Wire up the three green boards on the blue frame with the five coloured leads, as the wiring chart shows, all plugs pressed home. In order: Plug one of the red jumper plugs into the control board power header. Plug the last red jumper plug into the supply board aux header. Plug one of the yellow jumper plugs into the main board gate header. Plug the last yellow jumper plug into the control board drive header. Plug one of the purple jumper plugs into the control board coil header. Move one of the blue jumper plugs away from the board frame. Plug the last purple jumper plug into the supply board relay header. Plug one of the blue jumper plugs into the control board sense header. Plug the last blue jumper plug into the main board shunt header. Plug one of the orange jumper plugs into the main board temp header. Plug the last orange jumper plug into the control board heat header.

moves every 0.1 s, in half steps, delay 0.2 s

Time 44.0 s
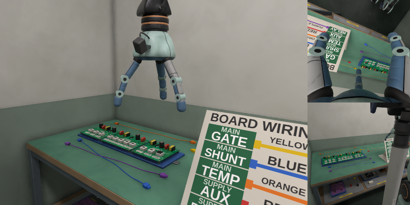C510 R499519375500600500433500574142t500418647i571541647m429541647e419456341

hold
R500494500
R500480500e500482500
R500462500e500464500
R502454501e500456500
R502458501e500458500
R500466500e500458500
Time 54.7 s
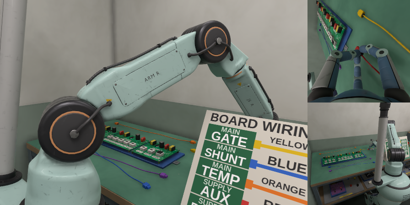C510 R553585451441563551548578460005t500497640i514502644m486503644e531486396

Rt500516489i462486467m538485468
R499496502500498500500t500514490i463487470m536487471
R495482504497494498500t500512492i466489474m534489475
R487468510492490494500t500510494i468490477m532490477
R468460526488482486500t500508495i469491479m530491479
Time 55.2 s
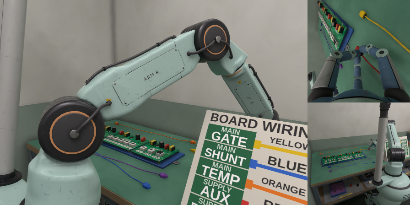C510 R552583451440563550549578460005t500497640i514503644m486503644e530486396

R447460540484472481500t500507496i470492480m529491480
R425464554481466476500i470492481m529492482
R412470564480462470500t500506497i471493481m528492482
R408474566482462464500i471493482m528493482
R408476566486462462500t500505497
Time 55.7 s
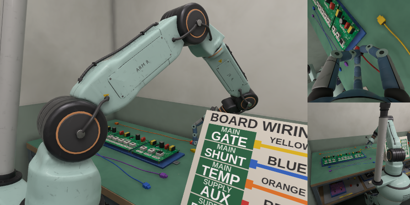C510 R539574460444578527570562464005t500496640i514503645m486504645e518475403

R406476565490462460500
R406478562493462460500
R403480562496460459500
R402486557498462459500t500504498
R402488551503462460500i471493481
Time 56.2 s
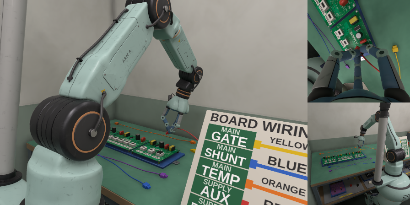C510 R514568477472596501596528490006t500496641i514503645m486504645e495464413

R400490547507462460500
R396494545510462460500
R394498541513460462500i471494481
R394500538514458465500t500504498
R392500537515458466500m529494482
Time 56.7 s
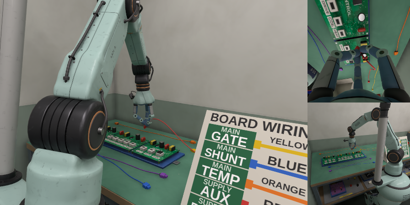C510 R487566491511599503596489525006t500496641i514503645m486504645e474458416

R394502538518458469500i471494482
R395506536520458473500t500503498m528494482
R396514535521456476500m528494483
R402524534520458477500
R432540524514468485500t500503499
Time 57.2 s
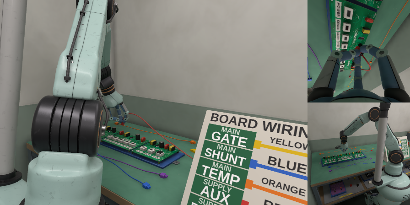C510 R459566502533590528571457555006t500496641i514504645m486504645e458457417

R462548514509480492500m528494482
R486542505505490496500m529494482
R497534500
R503522500
R502514501t500502499
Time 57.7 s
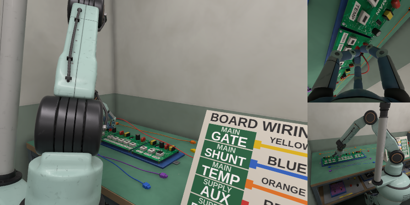C510 R445577507535583544553444564006t500496641i514504645m486504645e448462423

R502506501
R500504500
hold
hold
Ri470495481
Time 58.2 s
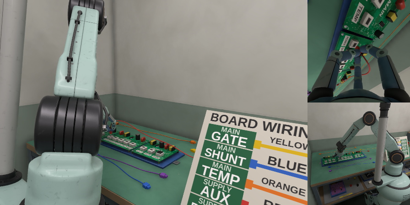C510 R445580507534583544553444564006t500496641i514504645m486504645e448464425

hold
Rm529495482
R501504498504500495500t500501499
R498508496509498492500
R497510498
R498510499t500501500
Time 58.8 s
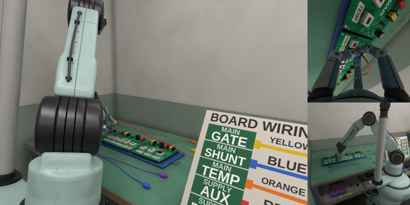C510 R446580507536581546552442563006t500496641i514504645m486504645e448465425

R500508500
R500506500
R500506500
R500506500
R500508500
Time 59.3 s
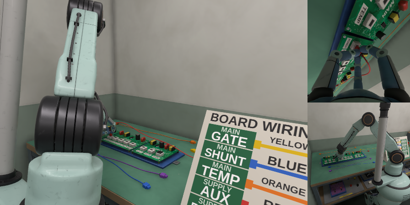C510 R445582506537580547551440562006t500495641i514504645m486504645e446466426

R500510500
R502512501
R502516501t500500501
R502518501t500499501
R502520501
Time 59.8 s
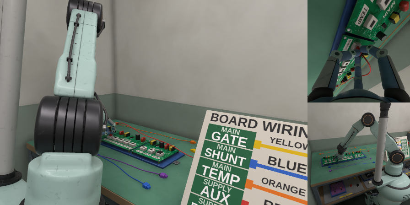C510 R445583506537580548551440562006t500496641i514504645m487505645e446466427

R503518502
Ri470495481
hold
hold
R502506501i480496490m519495490
R502502501i496499499m504499499
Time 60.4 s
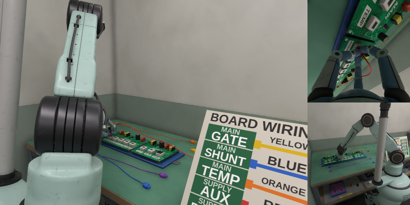C510 R445585506537580548551440562006t500496641i514505645m486505645e446467428

R500498500t500498500i501501500m499501500
R500496500t500496500i503502500m497502500
R502494501t500489501i506505500m494505500
R502490501t500486504i507507501m493507501
R500484500t500487504i504506501m495505501
